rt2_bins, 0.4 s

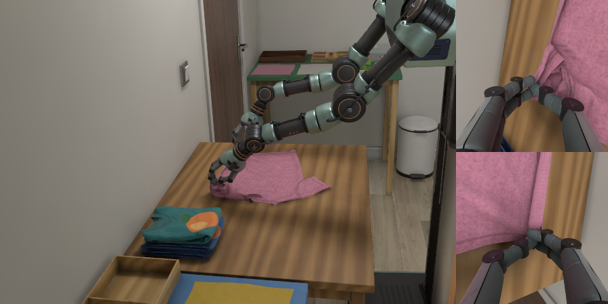R 671 -209 45, 48 21 -85, 86 6 50, 0, tips 0 -1 142, 12 1 143, -12 12 147. L 720 122 59, 64 -23 -73, -77 -11 -63, 0, tips 0 7 146, 12 -3 146, -12 -5 146. Base. Camera 416 1729 861, 14 -91 -39, -99 -13 -7

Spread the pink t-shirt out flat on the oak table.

0 128 126 128 127 127 127 255 128 128 128 128 128 128 128 128 128 128 128 127 129 127 128 254 128 128 128 128 128 128 128 128 128 128 128 128
